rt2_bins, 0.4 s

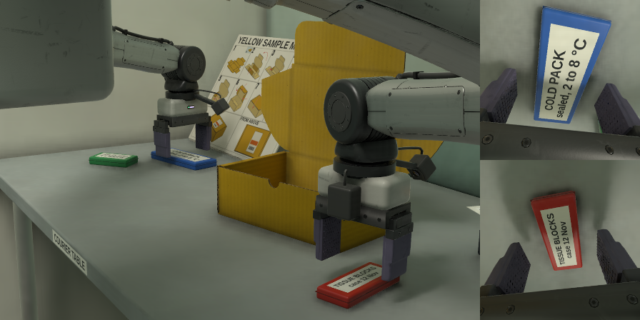R 417 -81 41, 0 0 -100, 21 -98 0, 81. L 575 600 33, 0 -1 -100, -99 -14 0, 94. Base. Camera -137 -636 336, 55 80 -23, 82 -57 0

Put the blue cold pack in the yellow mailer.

0 128 128 128 128 128 128 36 128 128 118 128 128 128 123 128 128 128
